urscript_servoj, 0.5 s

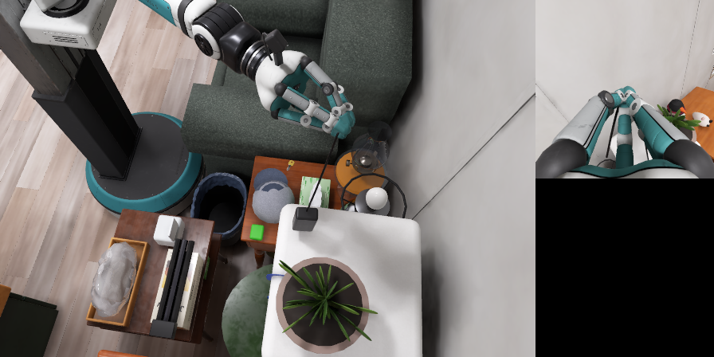R joints 35 52 34 0 6 155, 849 -542 1580, 82 -57 -4, -27 -33 -90, 0, tips 0 -7 148, 8 -4 151, 5 6 151, -3 4 150, -9 -5 147. Torso joints 872. Camera 791 -878 2089, -6 41 -91, 99 14 0
servoj([0.6029, 0.9091, 0.5941, 0.0042, 0.1025, 2.6993])
rq_move(255)
set_thumb([0.000, -0.007, 0.148])
set_index([0.008, -0.004, 0.151])
set_middle([0.005, 0.006, 0.151])
set_ring([-0.003, 0.004, 0.150])
set_little([-0.009, -0.005, 0.147])
set_torso([0.872])

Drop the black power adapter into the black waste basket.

servoj([0.6000, 0.7576, 0.7807, 0.0140, 0.1802, 2.6934])
rq_move(174)
set_thumb([0.000, 0.023, 0.127])
set_index([-0.036, 0.011, 0.115])
set_middle([-0.022, -0.031, 0.116])
set_ring([0.023, -0.031, 0.115])
set_little([0.025, 0.008, 0.116])
